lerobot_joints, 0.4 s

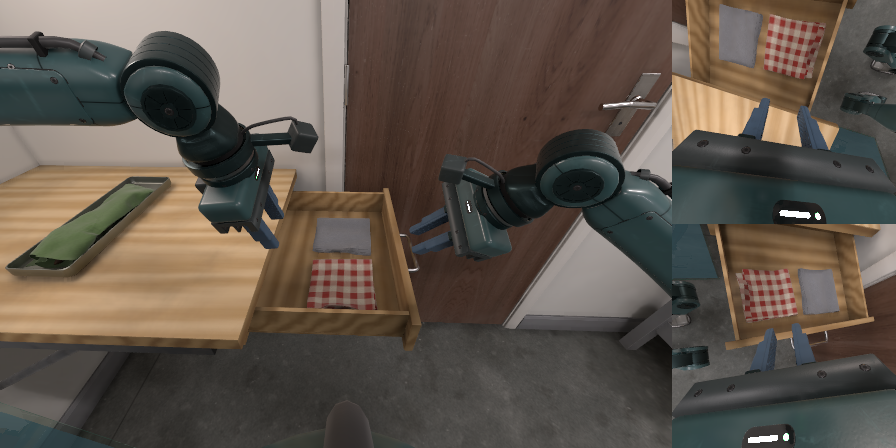R joints 57 49 -40 125 77 -83 -34, 440 -122 900, 37 50 -78, 90 2 44, 23. L joints 124 43 -103 122 101 -73 -13, 411 106 943, 32 -16 -94, -95 0 -32, 40. Torso joints 239. Base. Head 2 38. Camera 116 3 1180, 79 3 -61, 4 -100 0
{"right_j1.pos": 57.1, "right_j2.pos": 48.6, "right_j3.pos": -40.4, "right_j4.pos": 125.0, "right_j5.pos": 77.3, "right_j6.pos": -82.9, "right_j7.pos": -34.1, "right_grip.pos": 21, "left_j1.pos": 124.2, "left_j2.pos": 42.8, "left_j3.pos": -103.1, "left_j4.pos": 121.7, "left_j5.pos": 100.7, "left_j6.pos": -73.1, "left_j7.pos": -13.3, "left_grip.pos": 36, "t1.pos": 239.4, "forward.pos": 0.0, "left.pos": 0.0, "turn_left.pos": 0.0, "pan.pos": 2.1, "tilt.pos": 37.9}

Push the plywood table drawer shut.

{"right_j1.pos": 39.4, "right_j2.pos": 58.1, "right_j3.pos": -32.7, "right_j4.pos": 119.7, "right_j5.pos": 87.7, "right_j6.pos": -64.4, "right_j7.pos": -56.3, "right_grip.pos": 11, "left_j1.pos": 125.8, "left_j2.pos": 48.5, "left_j3.pos": -102.0, "left_j4.pos": 124.4, "left_j5.pos": 101.7, "left_j6.pos": -75.0, "left_j7.pos": -16.2, "left_grip.pos": 36, "t1.pos": 239.4, "forward.pos": 0.0, "left.pos": 0.0, "turn_left.pos": 0.0, "pan.pos": 2.1, "tilt.pos": 37.9}
